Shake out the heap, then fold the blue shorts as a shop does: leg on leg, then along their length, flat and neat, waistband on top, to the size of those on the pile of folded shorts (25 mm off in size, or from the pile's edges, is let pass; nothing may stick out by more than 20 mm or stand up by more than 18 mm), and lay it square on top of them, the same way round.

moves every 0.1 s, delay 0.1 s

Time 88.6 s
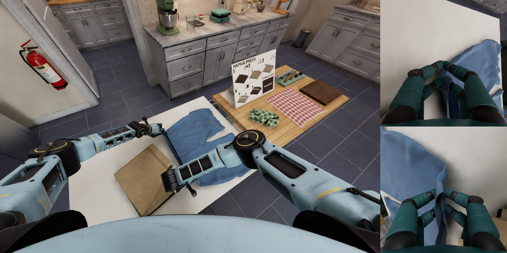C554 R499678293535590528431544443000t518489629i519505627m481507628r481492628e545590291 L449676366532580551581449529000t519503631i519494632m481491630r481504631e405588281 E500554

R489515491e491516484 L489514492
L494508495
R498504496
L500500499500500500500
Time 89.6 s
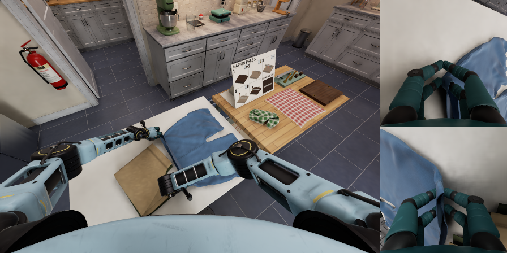C554 R496682291534590528431544443000t518488629i519505627m481507628r481492628e543594287 L446681364532580550581449530000t519504630i519494632m481491630r481504631e406589280 E500554

Rt500497502i500509503m500506502r500495502 Lt500510501i500493499m500496501r500509500
Rt500496503i500510504m500508503r500493503 Lt500510501i500490500m500493502r500511500
Ri500511504m500508503r500492503 Lm500492502r500510500
Ri500505502m500505501r500496501 Lm500496501r500508500
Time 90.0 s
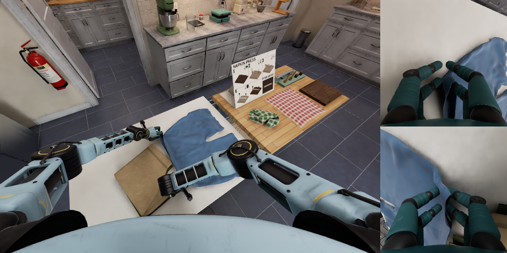C554 R496682291534590528431544443013t518485631i519514631m481514631r481486631e543594287 L446681364532580550581449530010t519514631i519487631m481486631r481514631e406589280 E500554

Rm500501500 Li500498500r500505500
Rt500495500i500505500m500505500r500495500 Lt500506500i500494500m500494500r500508500
Rm500505500 Li500494500r500506500
Lr500503500
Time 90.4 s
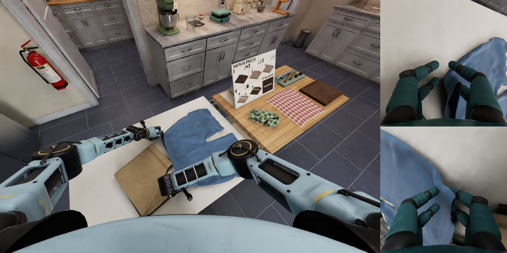C554 R496682291534590528431544443022t518481632i519519631m481519631r481481631e543594287 L446681364532580550581449530021t519519631i519481631m481481631r481522631e406589280 E500554

Lm500498500r500499500
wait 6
R501500500 L503499499
hold
hold
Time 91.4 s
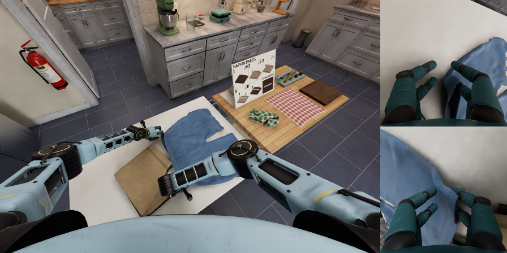C554 R496682291534590528431544443025t518480632i519521631m481521631r481480631e543594287 L446681364532580550581449530025t519521631i519479631m481479631r481521631e406589280 E500554

R501500499
hold
hold
R495495495t500498500i500501500m500501500r500498500 L492497495t500502500i500499500m500499500r500501500
R489489492t500495500i500504500m500504500r500496500 L483493492t500504500i500496500m500496500r500504500
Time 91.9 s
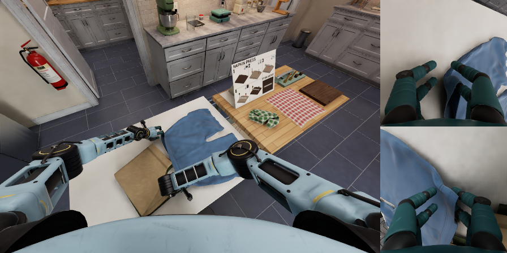C554 R496682291534590528431544443025t518479632i519521631m481521631r481479631e542594286 L446681364532581550581449530025t519521631i519479631m481479631r481521631e406589280 E500554

R484478489499500502500 L474485489497500501500
R483469489498500504500t500496500i500504500m500504500r500496500 L472475488495499503500t500505500i500494500m500494500r500506500
R487461491496500506500t500497500i500504500m500504500r500496500 L475465489492498505500i500496500m500496500r500505500
R493457494495501506500t500496500i500504500m500504500r500495500 L480458491490497506500t500504500i500496500m500496500r500506500
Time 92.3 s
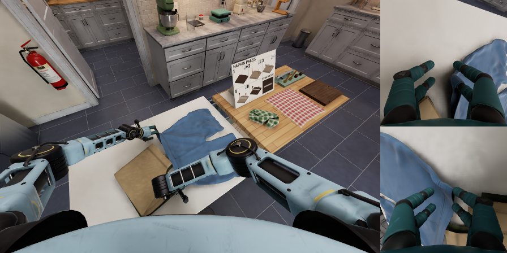C554 R491673287530592526429540442035t518474632i519525631m481526631r481475632e542592289 L437674360529584547582453533036t519527631i519473631m481474631r481527631e397583277 E500554

R500459499495501506500 L486457492490497506500
R506463504496501505500t500497500i500503500m500503500r500497500 L491459493492498506500t500502500i500497500m500497500r500503500
R514467510497501504500 L494463493493498505500i500498500m500498500
R522469516497502504500t500498500i500503500m500503500r500498500 L496465492494499505500t500502500i500498500m500498500r500502500
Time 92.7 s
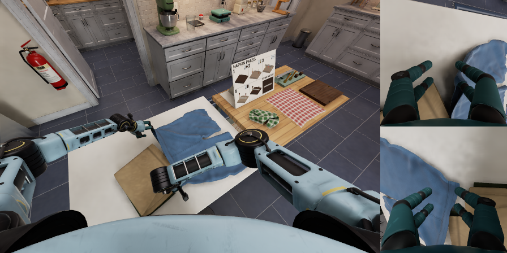C554 R491660288524595521426532441042t518470632i519529631m481529631r481471632e549587294 L432660358521590539584463540042t519529631i519471631m481471631r481533631e391575275 E500554

R529471522497502504500 L498466492494499505500
R535472527497502504500t500498500i500503500m500502500r500497500 L499467492494499505500t500503500i500498500m500498500
R540474530497502503500 L500469492494498505500t500502500i500498500m500498500
R543476532497502503500t500498500i500502500m500502500r500497500 L500471492494498505500t500502500i500497500m500497500
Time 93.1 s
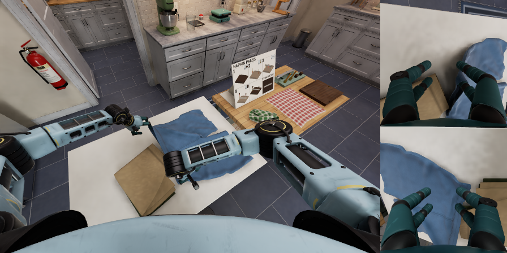C554 R502650297519597516423525441047t518468632i519532631m481531631r481469631e565580298 L431649355515593533585471544046t519532631i519469631m481469631r481535631e388570274 E500554

R545477532497501503500 L500474493494498506500
R545478531497501503500t500498500i500502500m500503500r500498500 L501477494494499506500t500502500i500498500m500498500r500500499
R544479529497501503500 L501481496494499505500m500498500
R543481527497502503500 L502484497495499504500i500499500
